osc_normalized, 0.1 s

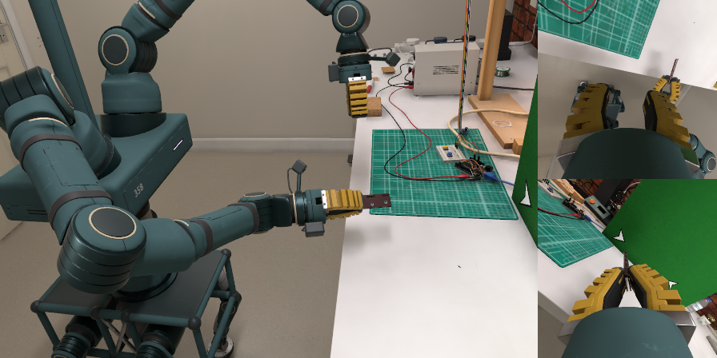R 631 -92 838, 97 24 0, 15 -59 79, 3. L 625 99 953, 7 -31 -95, 15 -94 32, 47. Camera 666 -812 1324, -24 83 -50, 97 21 -11

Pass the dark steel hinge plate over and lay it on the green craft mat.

[0.030, 0.120, 0.004, 0.105, 0.024, 0.005, 0.93, 0.072, -0.054, -0.072, -0.051, -0.004, 0.028, 0.19]
